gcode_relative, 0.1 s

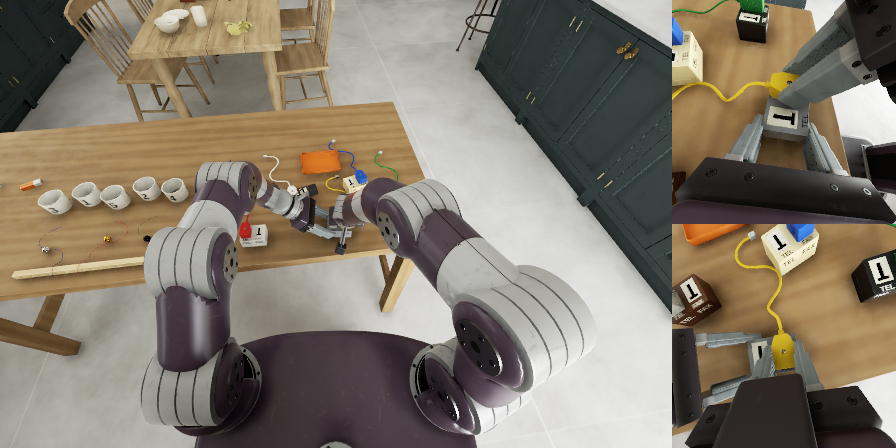R 509 -32 55, 48 0 -88, -2 -100 -1, 29. L 513 20 22, -1 -74 -67, -100 2 0, 54. Camera 13 0 765, 56 0 -83, 0 -100 0

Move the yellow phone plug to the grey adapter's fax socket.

T1 G91 G1 X0.3 Y-0.1 Z0.0 A0.0 B0.0 C0.0 S44.9
T2 G91 G1 X0.0 Y0.0 Z0.0 A0.0 B0.0 C0.0 S76.4
